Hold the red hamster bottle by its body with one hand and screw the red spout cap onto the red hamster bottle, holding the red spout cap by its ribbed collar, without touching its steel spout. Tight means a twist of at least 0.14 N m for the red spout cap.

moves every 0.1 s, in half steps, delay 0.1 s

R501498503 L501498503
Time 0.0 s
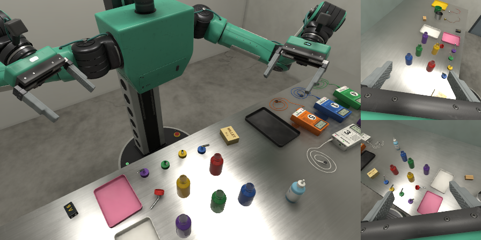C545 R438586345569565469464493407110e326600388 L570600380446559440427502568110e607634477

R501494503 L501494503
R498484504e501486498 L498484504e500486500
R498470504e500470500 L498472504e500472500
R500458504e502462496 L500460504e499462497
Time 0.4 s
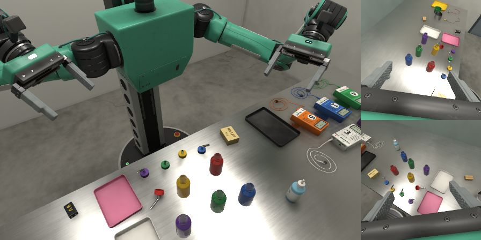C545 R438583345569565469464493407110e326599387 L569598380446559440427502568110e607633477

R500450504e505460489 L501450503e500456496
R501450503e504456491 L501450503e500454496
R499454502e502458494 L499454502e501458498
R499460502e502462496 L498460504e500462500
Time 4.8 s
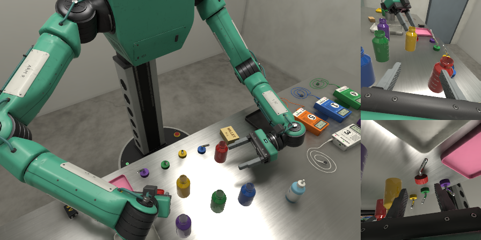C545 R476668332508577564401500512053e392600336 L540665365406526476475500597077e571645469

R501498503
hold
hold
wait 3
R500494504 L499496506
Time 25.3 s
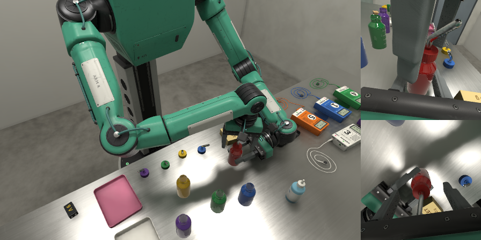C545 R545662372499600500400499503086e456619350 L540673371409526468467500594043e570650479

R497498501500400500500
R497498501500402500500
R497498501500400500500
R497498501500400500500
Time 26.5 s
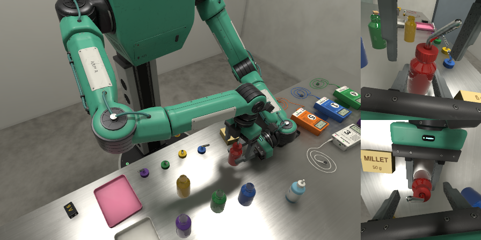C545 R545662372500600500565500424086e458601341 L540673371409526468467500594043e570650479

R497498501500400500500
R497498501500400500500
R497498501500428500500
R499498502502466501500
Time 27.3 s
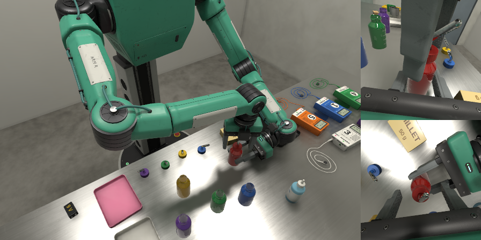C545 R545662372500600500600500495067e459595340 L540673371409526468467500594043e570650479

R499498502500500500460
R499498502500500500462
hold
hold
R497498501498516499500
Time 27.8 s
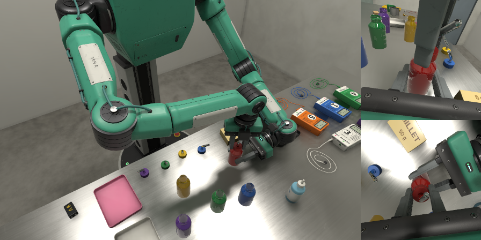C545 R545662372500600500600500495031e459595340 L540673371409526468467500594043e570650479

R497498501498542499500e498516504
R499498502500570500500
R500500500500594500500
R499498502498604499500
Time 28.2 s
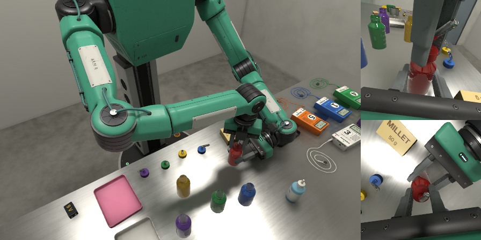C545 R545662372500600500594500465031e458598340 L540673371409526468467500595043e570650479

R497498501498608499500
R497498501500606500500
R497498501500608500500
R497500503500608500500
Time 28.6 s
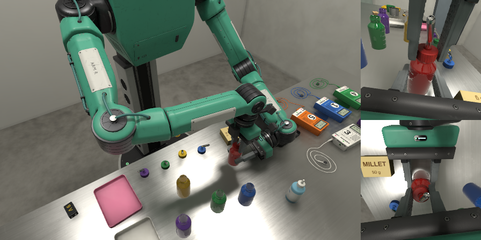C545 R545662372500600500539500408031e457602342 L540673371409526468467500595043e570650479

R497498503500608500500
R498498506500606500500
R498498506502606501500e501534518
R498498506502608501500
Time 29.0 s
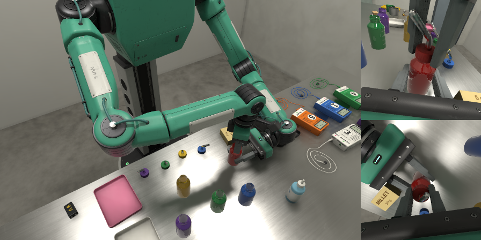C545 R545662371501600499460500408031e456608343 L540673372409526469468501595043e570650479

R498498506502608501500
R499498508502606501500
R499498508502606501500
R499498508502608501500
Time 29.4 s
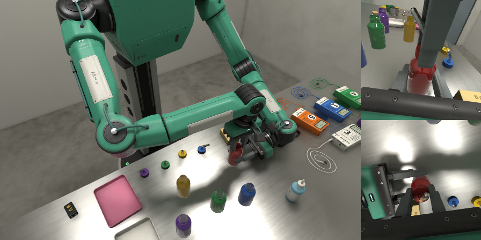C545 R545662371500600499406500467031e456615347 L540673372409526469468500595043e570650479

R499498508503606499500
R499498508503606499500
R501498507503608499500
R501498507503598499500
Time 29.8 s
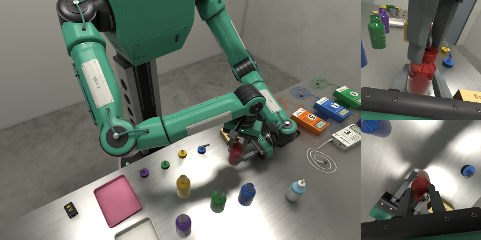C545 R544662371500600499412500547031e455622351 L540673372409526469468500595043e570650479

R501498507503580499500e506532527
R501498507503552499500
R501496507503520499500
hold
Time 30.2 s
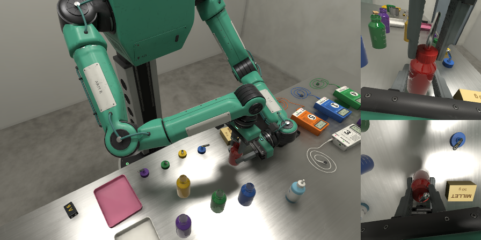C545 R544662371499600499453500588031e456628356 L541673372409526468467500595043e570650479

hold
R497498501500500500500
hold
hold
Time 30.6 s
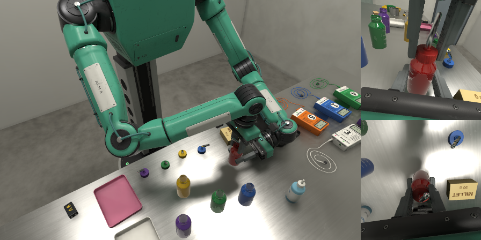C545 R544662371499600499456500590031e456628356 L540673372409525468467500594043e570650479

hold
hold
R497498501500500500500
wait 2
R499498502
R499498502500500500540
R499498502500500500540
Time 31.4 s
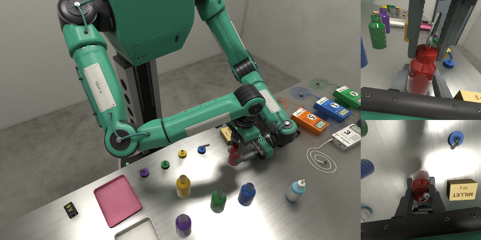C545 R544662371499600499456500590031e456628356 L540673371409525468467500594043e570650479

R499498502500500500540
R497498501500500500528
hold
hold
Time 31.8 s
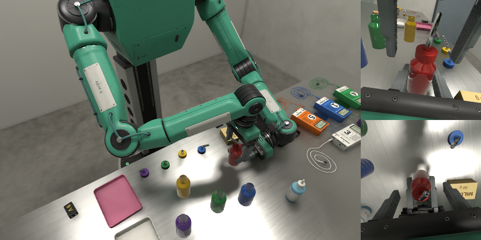C545 R544662371499600499456500590086e456628356 L540673371409526468467500594043e570650479

R499498502501494498500
R502498505501472498500
R502498505501448498500
R500498504502430501500
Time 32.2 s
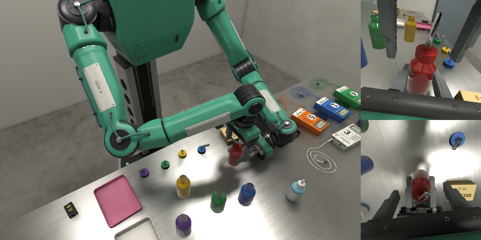C545 R544662372500600500448500585086e456627355 L540673371409526468467500594043e570650479

R499496502500416500500
R499498502501412498500
R497498501500410500500
R497498501500412500500
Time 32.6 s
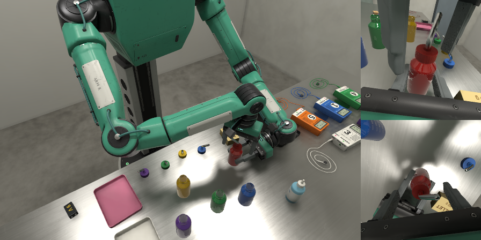C545 R545662372500600500409500541086e456621351 L540673371409526468467500594043e570650479

R497498501500412500500
R497498501500410500500
R497498501500410500500
R498498499503412499500
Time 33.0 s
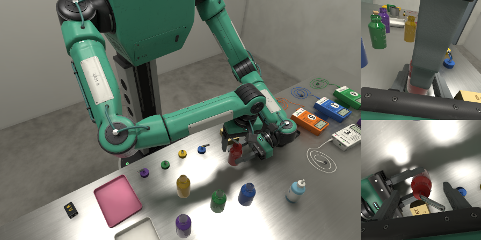C545 R545662372500600499404499474086e456615347 L540673371409526468467500594043e570650479

R498498499503412499500
R497498501500410500500
R499498502500420500500
R499498502500452500500
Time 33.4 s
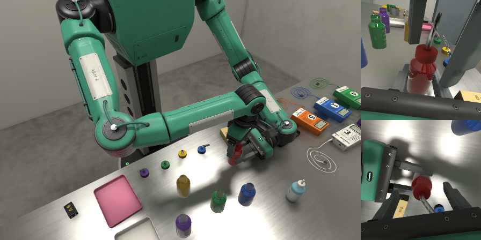C545 R545662372500600500442500418086e456609344 L540673371409526468467500594043e570650479

hold
hold
R497498501500502500460
R497498501500500500460
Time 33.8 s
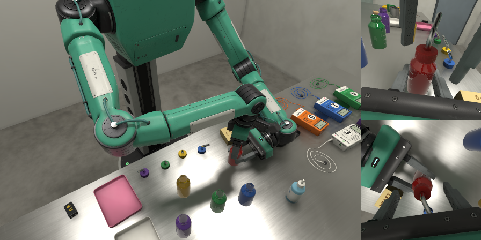C545 R545662372500600500461500408086e457608344 L540673371409526468467500594043e570650479

R497498501501500498460
R499498502501500498460
R499498502500500500460
R500498504500500500469
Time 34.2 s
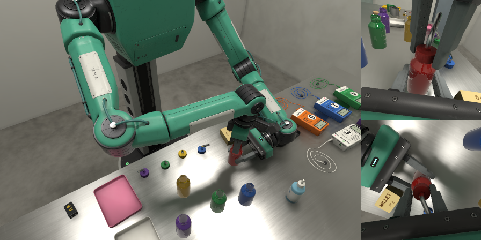C545 R545662372500600500461500408031e456608343 L540673372409526468467500594043e570650479

R498498504500506500500
R498498504500530500500
R498498504500558500500
R498498504500582500500
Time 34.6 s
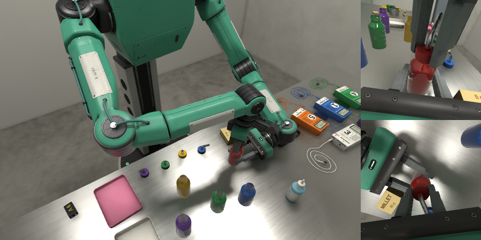C545 R545662372500600500452500412031e456608344 L540673372409526468467500595043e570650479

R500498504500600500500
R500498504500606500500e500536520
R498498504500608500500
R498498504500610500500
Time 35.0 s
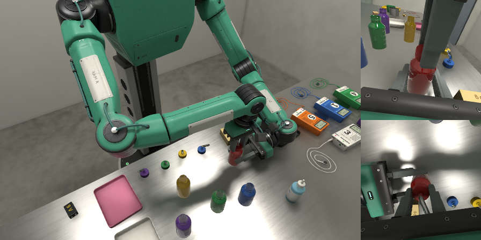C545 R545662372500600500407500464031e456614347 L540673372409525468467500595043e570650479

R498498504500604500500
R498498504502592501500
R500498504502576501500
R500498504500558500500
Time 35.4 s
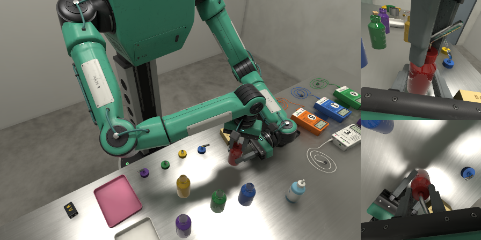C545 R545662372500600500408500539031e456621351 L540673372409525468467500595043e570650479

R498498504500542500500
R498498504503532499500
R498498504503526499500
R498498504502516501500
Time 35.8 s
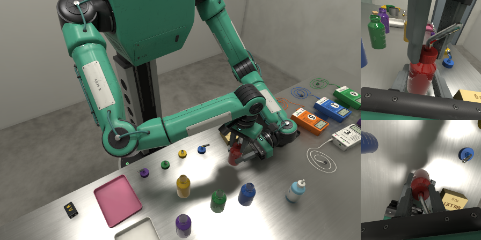C545 R545663372500600500427500568031e456624353 L540673372408526469468500595043e570650479

R498498504502510501500
R500498504500508500500
R500498504500508500500
R498498504503508499500
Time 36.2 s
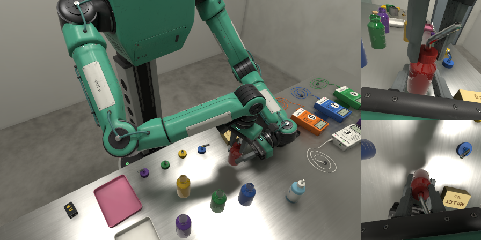C545 R545663372500600499433500574031e456625353 L540673372408525469468500595043e570650479

R498498504503506499500
hold
hold
R500498504502504501531 L496498498500498500519
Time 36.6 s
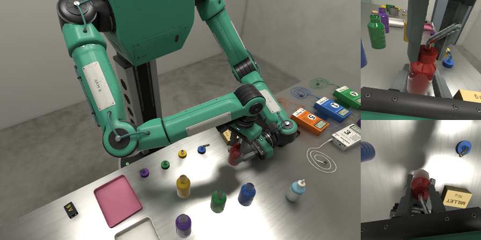C545 R545663372500600499435500576031e456625354 L540673372408526469468500595043e570650479

hold
hold
R497498501
R497494501 L506498502
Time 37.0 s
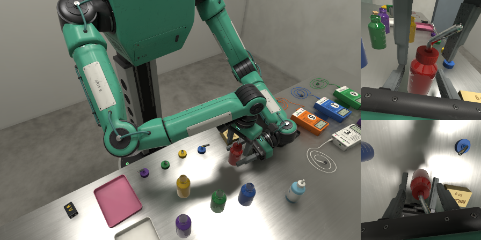C545 R545663372499600500436500577062e456625354 L540673371409526469467500595062e569650479

R497476501 L526490511
R497456501 L549480519500500500503
R497436501 L565466526
R499424502e515460480 L571456528500500500503
